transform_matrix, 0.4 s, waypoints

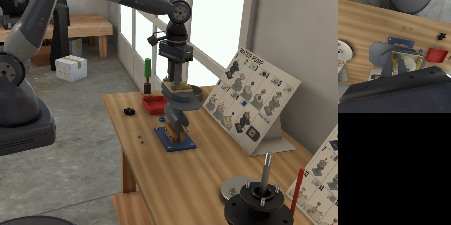R 530 -205 251, -1 0 -100, -25 97 1, 16. Base. Camera -101 -1210 700, 47 77 -43, 86 -51 4
matrix: -0.968 -0.253 -0.012 0.530 -0.253 0.968 0.004 -0.205 0.011 0.007 -1.000 0.251; gripper: 0.016
base: 0.000 0.000 0.000

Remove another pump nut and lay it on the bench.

matrix: -0.973 -0.232 -0.012 0.531 -0.232 0.973 0.002 -0.205 0.011 0.005 -1.000 0.237
